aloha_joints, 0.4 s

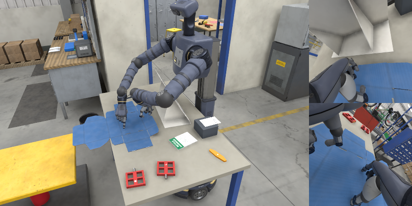R joints 59 19 -91 72 80 -36 -25, 529 29 835, 1 0 -100, 29 96 0, 60, tips 13 -4 124, 13 96 126, 6 45 63, -10 43 56, -22 42 51. L joints 64 28 -96 96 92 -71 -84, 378 59 871, 17 9 -98, 84 51 19, 29, tips 16 -16 107, 16 -77 107, 6 -43 74, -10 -41 66, -21 -39 59. Torso joints 799. Base. Camera 634 1272 1720, -22 -83 -51, -96 28 -5
[1.118, 0.484, -1.670, 1.675, 1.602, -1.234, -1.473, 0.30, 0.016, -0.016, 0.107, 0.016, -0.077, 0.107, 0.006, -0.043, 0.074, -0.010, -0.041, 0.066, -0.021, -0.039, 0.059, 1.033, 0.324, -1.591, 1.249, 1.399, -0.626, -0.444, 0.63, 0.013, -0.004, 0.124, 0.013, 0.096, 0.126, 0.006, 0.045, 0.063, -0.010, 0.043, 0.056, -0.022, 0.042, 0.051, 0.799, 0.000, 0.000, 0.000]

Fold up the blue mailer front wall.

[1.131, 0.523, -1.664, 1.811, 1.590, -1.244, -1.363, 0.30, 0.016, -0.016, 0.107, 0.016, -0.077, 0.107, 0.006, -0.043, 0.075, -0.010, -0.041, 0.066, -0.021, -0.039, 0.059, 0.993, 0.300, -1.595, 1.170, 1.438, -0.616, -0.521, 0.47, 0.015, 0.014, 0.126, 0.015, 0.080, 0.128, 0.006, 0.045, 0.063, -0.011, 0.043, 0.056, -0.022, 0.042, 0.051, 0.798, 0.000, 0.000, 0.000]
